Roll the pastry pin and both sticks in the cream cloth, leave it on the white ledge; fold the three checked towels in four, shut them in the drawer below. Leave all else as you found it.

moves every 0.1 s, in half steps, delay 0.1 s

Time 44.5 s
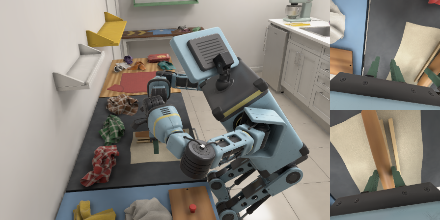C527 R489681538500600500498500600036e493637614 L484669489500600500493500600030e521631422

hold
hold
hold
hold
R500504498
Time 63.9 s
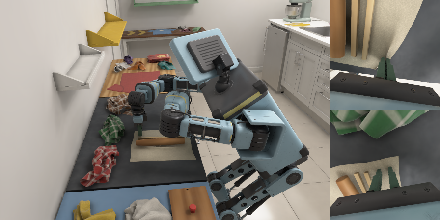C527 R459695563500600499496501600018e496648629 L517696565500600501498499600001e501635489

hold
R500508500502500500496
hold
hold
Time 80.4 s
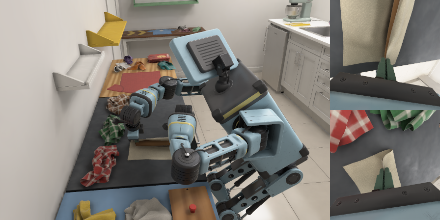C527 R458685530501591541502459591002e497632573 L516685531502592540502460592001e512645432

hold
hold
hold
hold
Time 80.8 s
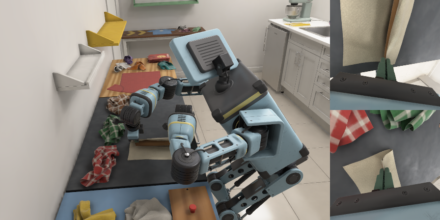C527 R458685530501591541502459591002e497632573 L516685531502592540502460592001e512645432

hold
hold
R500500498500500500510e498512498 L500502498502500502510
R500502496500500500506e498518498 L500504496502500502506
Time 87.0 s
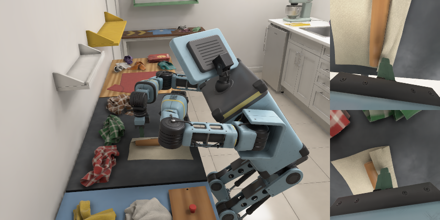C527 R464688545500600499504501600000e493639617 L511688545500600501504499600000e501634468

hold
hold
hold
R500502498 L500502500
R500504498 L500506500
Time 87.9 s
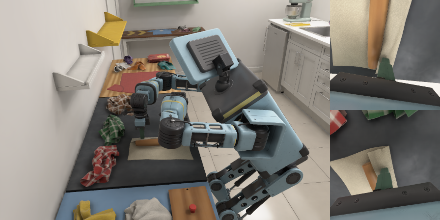C527 R464691545500600498504502600000e493640617 L511691545500600500504500600000e501635468

R500504500 L500504500
R500502500 L500502500
hold
hold
hold
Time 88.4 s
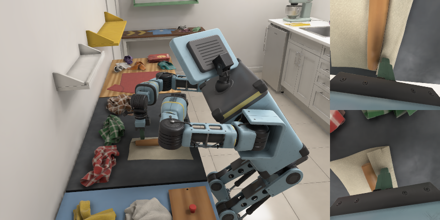C527 R464692545500600498504502600000e493641617 L511692545500600500504500600000e501635468

hold
R500502500
L500502500
R500502500
R500502500 L500502500
L500502500
R500502502 L500502502
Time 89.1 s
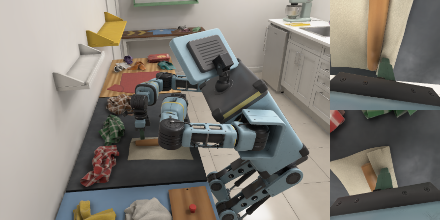C527 R464692545500600498504502600000e493641617 L511692545500600500504500600000e501636468

R500502506 L500502506
R500502508 L500502510
R500502510 L500502510
R500502510 L500502510
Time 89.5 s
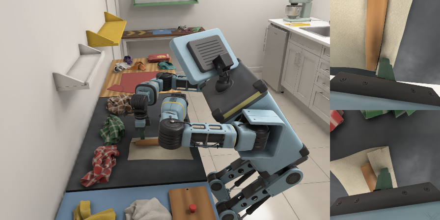C527 R464692546500600498504502600000e493641619 L511692547500600500504500600000e501636470

R500502510 L500502510
R500502510 L500502508
R500502510 L500502508
R500502510 L500502510
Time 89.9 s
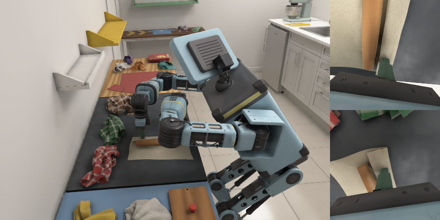C527 R464692549500600498504502600000e493641620 L511692549500600500504500600000e500636472

R500502510 L500502510
R500502510 L500502510
R500502510 L500502510
L500502508
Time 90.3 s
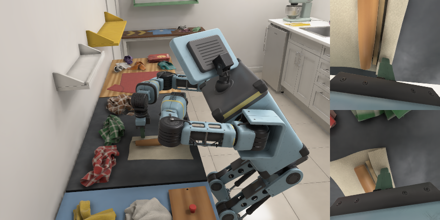C527 R464692551500600498504502600000e494641622 L511692551500600500504500600000e500636474

R500502502
hold
hold
R500502502
R500502504 L500502504
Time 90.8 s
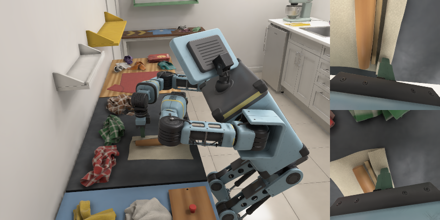C527 R464692551500600498504502600000e494641623 L511692551500600500504500600000e500636474

R500502506 L500502506
R500502508 L500502506
R500502508 L500502508
R500502508 L500502508
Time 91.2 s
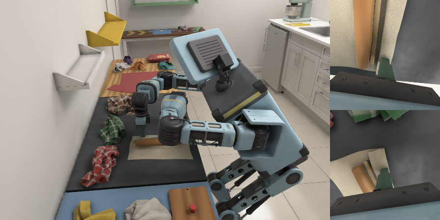C527 R464692552500600498504502600000e494641624 L511692553500600500503500600000e500636476

R500502508 L500502508
R500502508 L500502506
R500502508 L500502506
R500502508 L500502508
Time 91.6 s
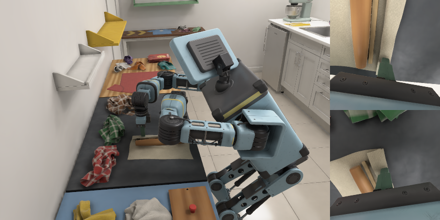C527 R464692554500600498504502600000e495642625 L511692554500600500504500600000e500636477

R500502508 L500502508
R500502508 L500502508
R500502506 L500502508
R500502506 L502502506
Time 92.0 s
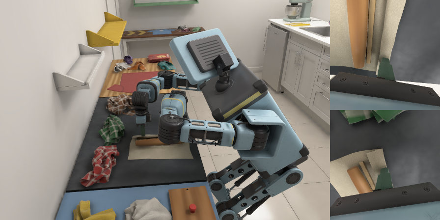C527 R464692556500600498504502600000e495642627 L511692556500600500503500600000e500636479

R500502508 L500502506
R500500508 L500500508
R500500506 L500502508
R500500506 L500502508
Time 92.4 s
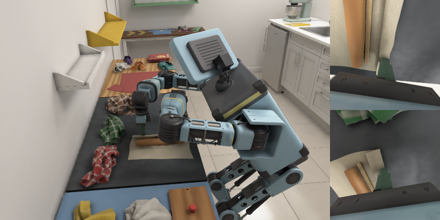C527 R464692557500600498504502600000e495642628 L512692557500600500504500600000e500636480

R500502506 L500502506
R500502508 L500502506
R500502508 L500502506
R500502506 L502502508
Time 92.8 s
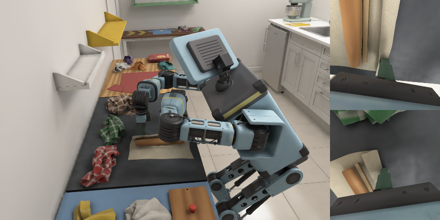C527 R464693559500600498504502600000e496642629 L511692559500600500504500600000e500636482

R502502506 L500500508
R502502506 L500502508
R500502506 L500502506
R500502508 L500500506
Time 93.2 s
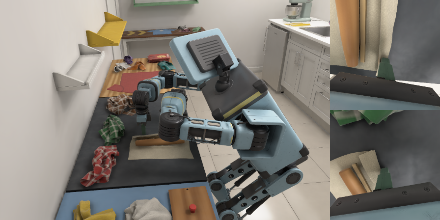C527 R464693560500600498504502600000e496642631 L512692560500600500504500600000e501636483

R500502508 L500502506
R500502506 L500502508
R500502506 L500500508
R500502506 L500500506
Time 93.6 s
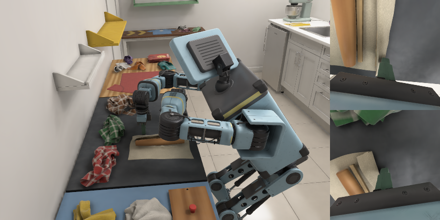C527 R464694562500600498504502600000e497643632 L512693562500600500504500600000e501636485

R500502506 L502502506
hold
hold
R500500500
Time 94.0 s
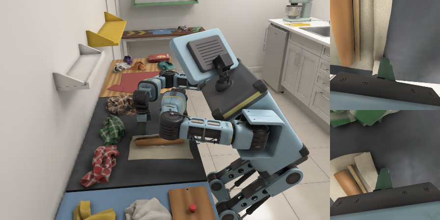C527 R464694563500600498504502600000e497643633 L512693563500600500504500600000e501636485

hold
R500498500 L498498500
R500492498500496500500 L496492500500496500500
R502484494500492500500 L494488498500492500500
R504484490500492498500 L492488498500492500500
R506488486500494498500 L492490498500494500500
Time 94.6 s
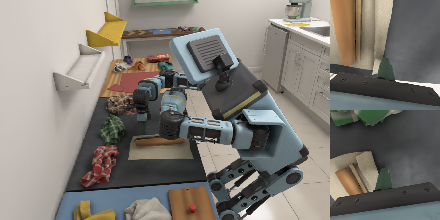C527 R465692562500600498500502600000e497642632 L511691563500600500500500600000e501635485

R506492482500496500500 L490494496500496500500
R508496482 L488498494
R510498484500498500500 L490500492500498500500
R508500486 L492502492
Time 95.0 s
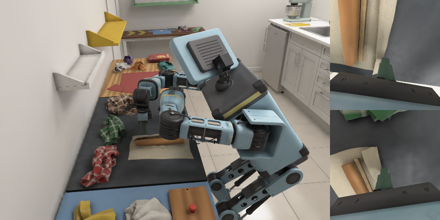C527 R467690558500600498497502600000e496641629 L508690561500600500497500600000e501635484

R506508490 L494508496
R502514496 L498514498
R500510500
hold
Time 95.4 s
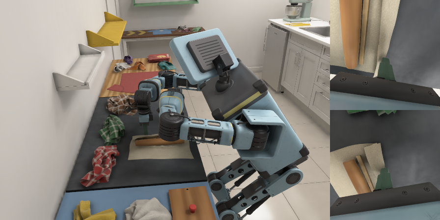C527 R467692556500600498497502600000e495642628 L508692561500600500497500600000e501636483

L500500500
hold
R500502500
L500504500
R500504500 L500506500
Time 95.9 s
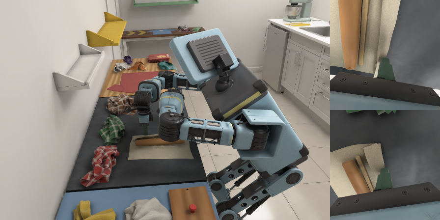C527 R467692556500600498497502600000e495643628 L508692561500600500497500600000e500636483

R500506500 L500508500
R500508500 L500508500
R500508500 L502508500
R502508500 L502508500
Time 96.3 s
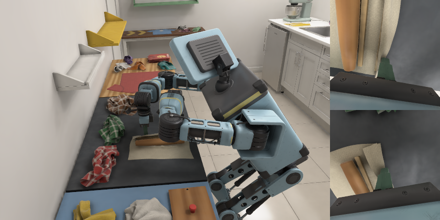C527 R467694556500600498497502600000e495643628 L508694561500600500497500600000e500637483

R502506500 L500508500
R500504500
L500502500
hold
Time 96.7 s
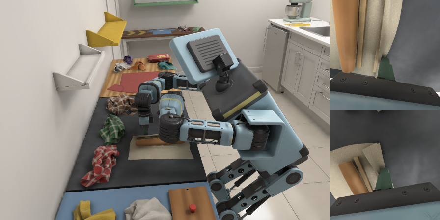C527 R468695556500600498497502600000e495644628 L508695561500600500497500600000e500638483

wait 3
R500502500
L500502500
R500502500
R500502500 L500502500
R500504500
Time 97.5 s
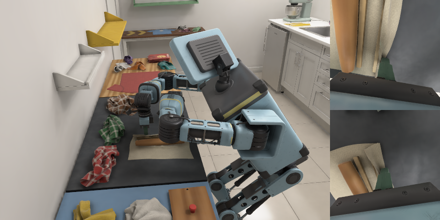C527 R468695556500600498497502600000e495644628 L508695561500600500497500600000e500638483

L500502500
R500504502 L500502504
R500504508 L500502508
R500502512 L500502510
R498502514 L498502512
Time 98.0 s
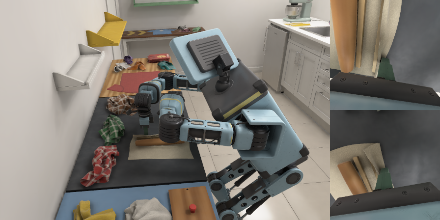C527 R468695557500600498497502600000e496644630 L508695562500600500497500600000e500638484

R498502512 L498502512
R500502512 L498502512
R500502512 L500502512
R498502514 L500502514
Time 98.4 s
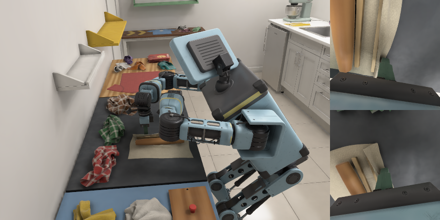C527 R467695560500600498497502600000e497644632 L508695564500600500497500600000e501638487

R498502512 L498502512
R500502512 L498502512
R500502512 L500502512
R500502512 L500502512
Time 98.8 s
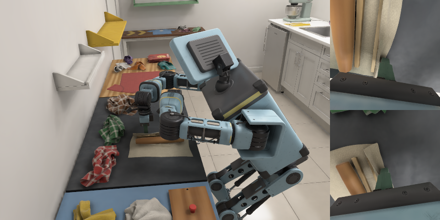C527 R467695562500600498497502600000e497645634 L507695567500600500497500600000e501638489

R500502512 L498502512
R500502512 L498502512
R498502512 L500502512
R498502512 L500502512
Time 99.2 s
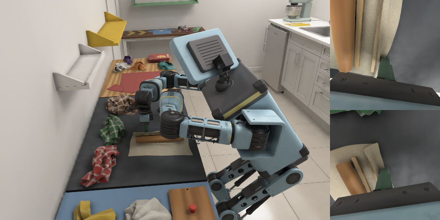C527 R467695565500600498497502600000e498645636 L507695569500600500497500600000e501639492

R500502510 L500502510
hold
hold
L498498500
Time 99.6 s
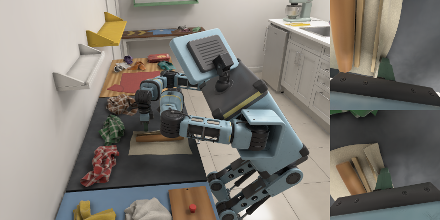C527 R467695566500600498497502600000e499645637 L507695570500600500497500600000e502639493

R500496502 L500476500
R502488504 L500454498
R504486504 L500450496
R504490504 L500456494500498500507
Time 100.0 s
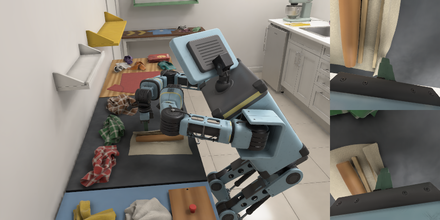C527 R468693567500600498497502600000e499644637 L507686570500600500497500600000e502635492

R506494504500498500500 L500466484
R508496504 L499474476500500500504
R512498504 L499478466
R514500504 L499480456500500500504
